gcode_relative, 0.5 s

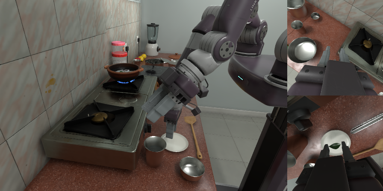R 389 146 56, 0 0 -100, -23 -97 0, 43. L 457 368 281, 64 29 -71, 42 -91 1, 34. Base. Camera 415 739 511, 14 -88 -44, -99 -17 2

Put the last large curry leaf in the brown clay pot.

T1 G91 G1 X5.7 Y-6.6 Z47.4 A1.1 B-1.3 C4.4 S41.7
